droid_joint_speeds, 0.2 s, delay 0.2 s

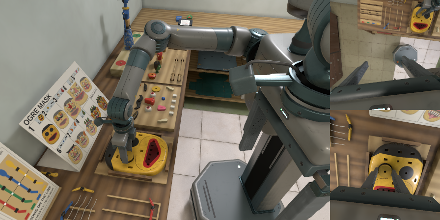R joints 99 3 -117 76 -74 67 -97, 648 52 34, 0 0 -100, -26 -97 0, 51. L joints 6 130 20 107 137 -99 27, 376 435 468, 0 0 -100, 0 -100 0, 128. Torso joints 671. Base. Camera 564 604 795, -9 -73 -68, -99 11 2

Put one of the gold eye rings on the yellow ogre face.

[-0.02, 0.00, -0.01, -0.02, -0.01, -0.01, -0.03, 0.68, 0.00, 0.00, 0.00, 0.00, 0.00, 0.00, 0.00, 0.00, 0.000, 0.000, 0.000, 0.00]
